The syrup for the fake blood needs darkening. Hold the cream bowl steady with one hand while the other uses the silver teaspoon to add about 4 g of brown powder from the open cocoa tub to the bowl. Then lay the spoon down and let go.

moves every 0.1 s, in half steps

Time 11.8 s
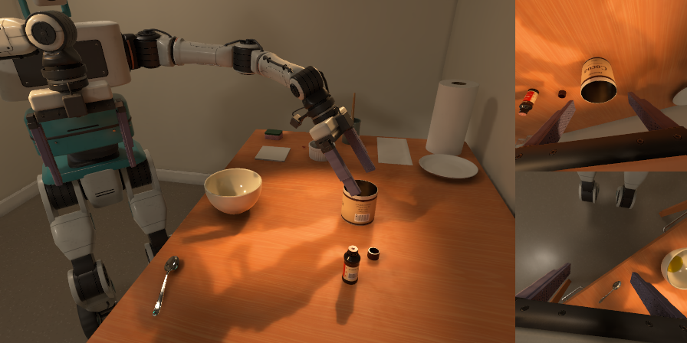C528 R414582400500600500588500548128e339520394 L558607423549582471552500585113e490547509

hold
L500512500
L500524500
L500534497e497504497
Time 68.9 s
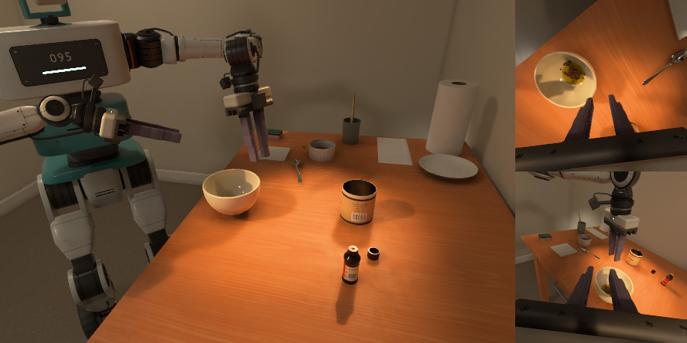C528 R446582446588538528535488407033e321561390 L494601448513597482565506576033e490543535

L445522520505504511500e498498507
L473522509504502507500e500504503
L490516504
L497506500
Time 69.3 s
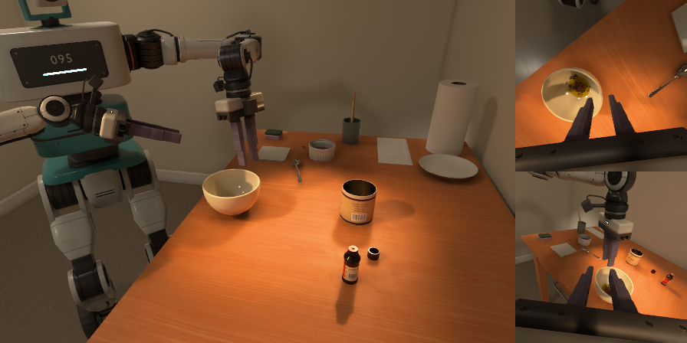C528 R446582446588538528535488407033e321562390 L489605451509598484566506575033e490543536

hold
hold
L500508500
L501516499
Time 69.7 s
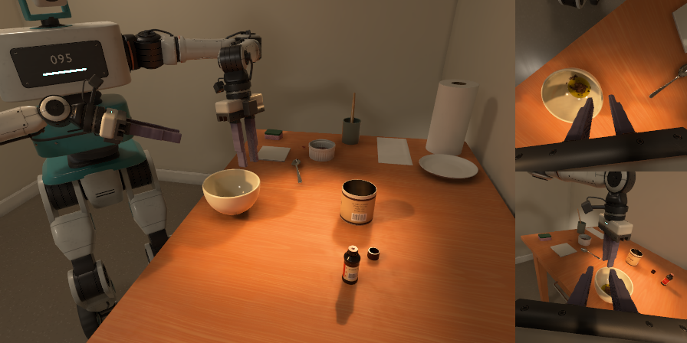C528 R446582446588538528535488407033e321562390 L488606451509598484566506575033e490543536

L501524499499500501500
L500528497
L501528499
L501526499
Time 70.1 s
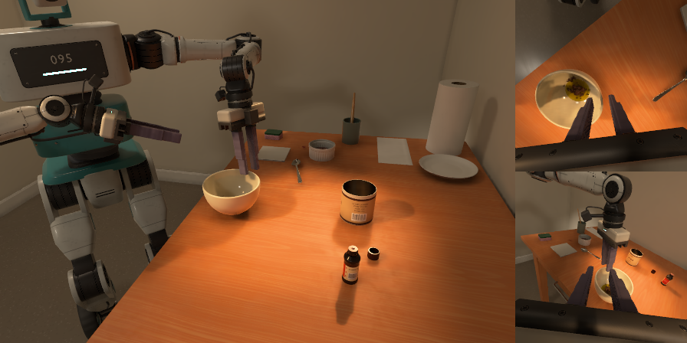C528 R446582446588538528535488407033e321562390 L489612450508598484566507575033e489544536

L501522499
L501518499
L501510499
hold
